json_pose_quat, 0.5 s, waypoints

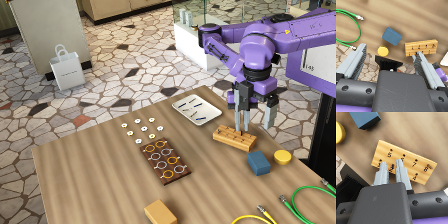R 478 -58 70, 17 19 -97, 77 -64 0, 17. L 568 69 236, 0 0 -100, 0 -100 0, 94. Camera 1116 541 778, -41 -70 -59, -81 57 -10
{"right": {"position": [0.478, -0.058, 0.070], "rotation": [0.052, -0.898, -0.420, -0.117], "gripper": 0.017}, "left": {"position": [0.568, 0.069, 0.236], "rotation": [0.000, -1.000, 0.000, 0.000], "gripper": 0.094}}

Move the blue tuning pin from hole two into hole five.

{"right": {"position": [0.478, -0.057, 0.047]}, "left": {"position": [0.567, 0.068, 0.236]}}
